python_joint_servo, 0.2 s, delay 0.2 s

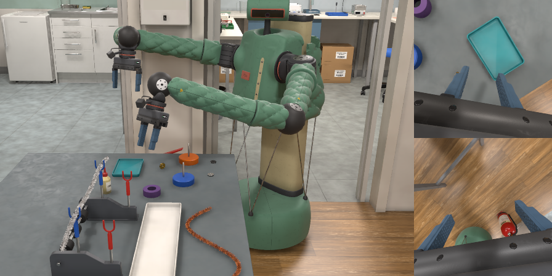R joints 103 35 -87 95 95 -91 43, 838 -92 168, 15 6 -99, 31 -95 -2, 110. L joints 80 36 -61 75 59 -93 34, 1026 319 78, 37 7 -93, 7 -100 -5, 50. Torso joints 442. Camera 1858 1545 654, -63 -69 -35, -74 67 1
right.servo_j([1.799, 0.608, -1.526, 1.656, 1.664, -1.590, 0.743])
right.gripper.move(0.110)
left.servo_j([1.393, 0.633, -1.070, 1.305, 1.035, -1.616, 0.598])
left.gripper.move(0.050)
torso.move(0.442)

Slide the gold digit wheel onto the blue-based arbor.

right.servo_j([1.799, 0.609, -1.526, 1.656, 1.664, -1.590, 0.743])
left.servo_j([1.382, 0.661, -1.033, 1.254, 1.180, -1.656, 0.353])
